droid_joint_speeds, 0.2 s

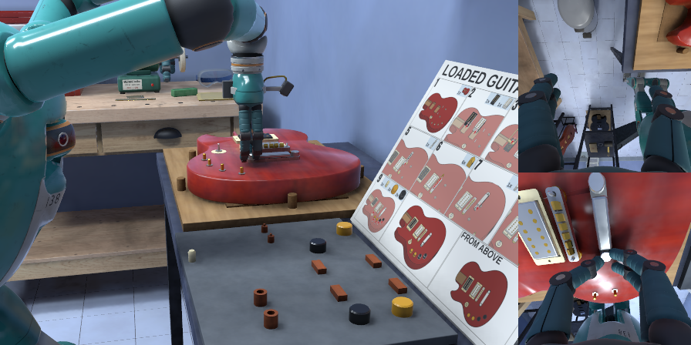R joints 132 40 -88 90 -72 84 -14, 492 16 925, 0 -1 -100, 1 -100 1, 8, tips 0 -9 145, 12 14 146, -12 17 147. L joints 113 121 -63 121 -63 102 -59, 340 418 1026, 1 0 -100, 0 -100 0, 126, tips 0 75 145, 12 -74 147, -12 -74 147. Torso joints 379. Base. Camera 366 -1059 1209, 13 95 -29, 99 -13 0

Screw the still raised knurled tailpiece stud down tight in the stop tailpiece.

[0.03, 0.00, -0.04, -0.01, 0.04, -0.03, 0.66, 1.00, 0.000, 0.000, 0.000, 0.000, 0.000, 0.000, 0.000, 0.000, 0.000, 0.00, 0.00, 0.00, 0.00, 0.00, 0.00, 0.00, 0.00, 0.000, 0.000, 0.000, 0.000, 0.000, 0.000, 0.000, 0.000, 0.000, 0.000, 0.000, 0.000, 0.00]
